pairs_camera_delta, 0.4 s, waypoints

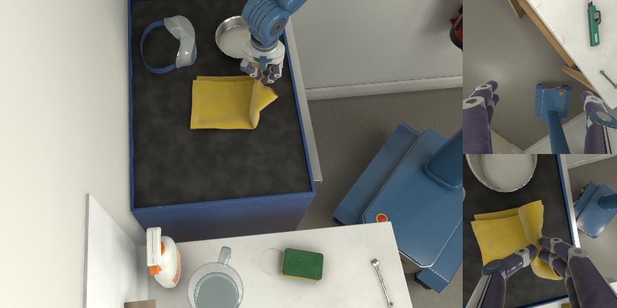R 78 -195 1105, 4 34 94, 99 8 -8, 0, tips 0 -12 144, 12 6 146, -12 4 146. L 583 420 818, -1 41 91, -78 -58 25, 126, tips 0 75 145, 12 -74 147, -12 -74 147. Camera 1125, 0 -40 -92

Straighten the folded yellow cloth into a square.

R: position x=-68 y=+13 z=+38 rotation rx=-3.0 ry=-2.4 rz=+2.1 grip=-1 thumb thumb_x=+0 thumb_y=+24 thumb_z=-14 index index_x=+0 index_y=-22 index_z=-12 middle middle_x=+0 middle_y=-19 middle_z=-11 | L: position x=+0 y=+0 z=+1 rotation rx=+0.1 ry=+0.1 rz=+0.0
